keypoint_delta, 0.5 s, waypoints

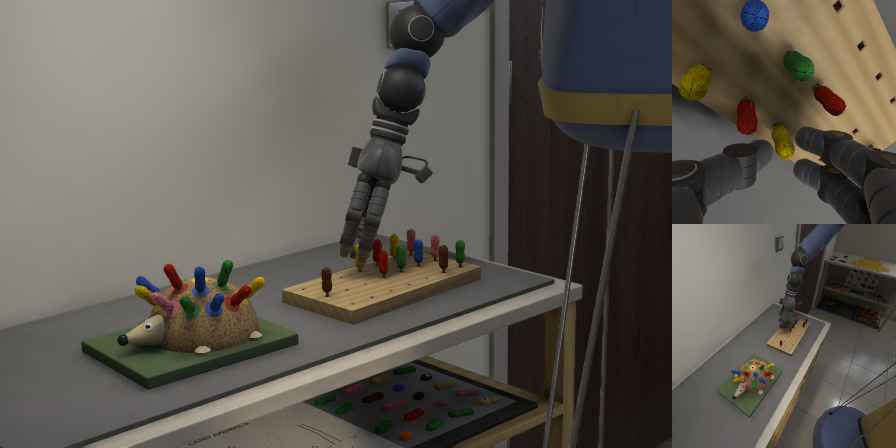R 17 484 1745, -31 93 -22, -5 -24 -97, 17, tips 0 -21 176, 15 19 178, -15 20 178. Base. Camera 1357, -1 25 97, 100 3 0

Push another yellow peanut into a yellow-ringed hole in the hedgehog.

R499500500499497483501505517t500510499i500482496m500501500 B500500500
